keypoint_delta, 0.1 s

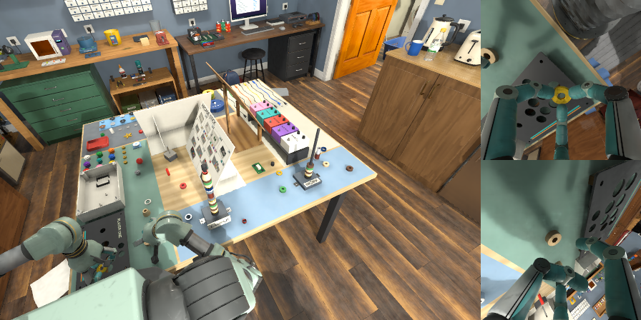R -403 805 413, -62 75 22, -71 -66 26, 51, tips 0 29 102, 31 17 147, -31 18 147. L -516 776 290, -1 100 0, 18 0 -98, 25, tips 0 22 133, 18 -9 132, -18 -8 132. Base. Camera 857, -4 70 71, 100 5 0

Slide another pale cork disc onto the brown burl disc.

R500522499504504498497500500i500500501m500500500 L500500500498500514503500485t500496498i495503497m505503497 B500500500
